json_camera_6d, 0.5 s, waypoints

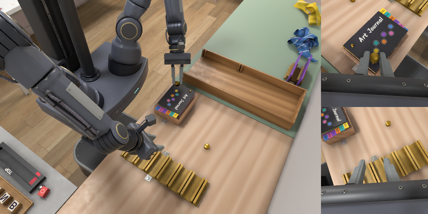R -14 120 777, 50 19 85, 58 65 -49, 38. L 74 -113 1016, 2 98 17, -100 3 -2, 20. Base. Camera 849, 0 -60 -80
{"right": {"position": [-0.014, 0.120, 0.777], "rotation": [0.642, -0.737, -0.211, 0.583, 0.649, -0.489], "gripper": 0.038}, "left": {"position": [0.074, -0.113, 1.016], "rotation": [0.025, 0.171, -0.985, -0.999, 0.026, -0.021], "gripper": 0.020}, "base": [0.000, 0.000, 0.000]}

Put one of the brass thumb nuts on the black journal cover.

{"right": {"position": [-0.014, 0.121, 0.777], "rotation": [0.642, -0.737, -0.212, 0.583, 0.649, -0.488], "gripper": 0.038}, "left": {"position": [0.074, -0.116, 1.025], "rotation": [0.035, 0.172, -0.985, -0.999, 0.032, -0.030], "gripper": 0.000}, "base": [0.000, 0.000, 0.000]}
